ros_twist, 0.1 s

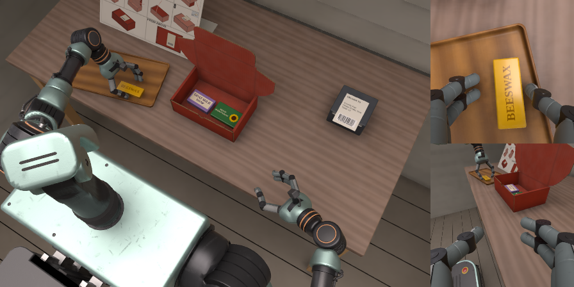R 376 -163 921, 32 87 -38, 94 -35 0, 49, tips 0 -34 145, 12 33 147, -12 33 147. L 489 436 805, 7 -43 -90, -100 0 -8, 60, tips 0 40 145, 12 -38 147, -12 -38 146. Base. Camera 15 -281 2030, 32 26 -91, 52 -85 -6

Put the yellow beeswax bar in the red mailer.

right_twist: {linear: {x: 0.000, y: 0.000, z: 0.000}, angular: {x: 0.00, y: 0.00, z: 0.00}}
right_gripper: {position: 0.049}
right_thumb: {thumb_x: 0.000, thumb_y: 0.000, thumb_z: 0.000}
right_index: {index_x: 0.000, index_y: 0.000, index_z: 0.000}
right_middle: {middle_x: 0.000, middle_y: 0.000, middle_z: 0.000}
left_twist: {linear: {x: -0.006, y: -0.001, z: 0.001}, angular: {x: 0.02, y: -0.02, z: -0.05}}
left_gripper: {position: 0.038}
left_thumb: {thumb_x: 0.000, thumb_y: -0.040, thumb_z: 0.000}
left_index: {index_x: 0.000, index_y: 0.040, index_z: 0.000}
left_middle: {middle_x: 0.000, middle_y: 0.040, middle_z: 0.000}
cmd_vel: {linear: {x: 0.000, y: 0.000}, angular: {z: 0.00}}
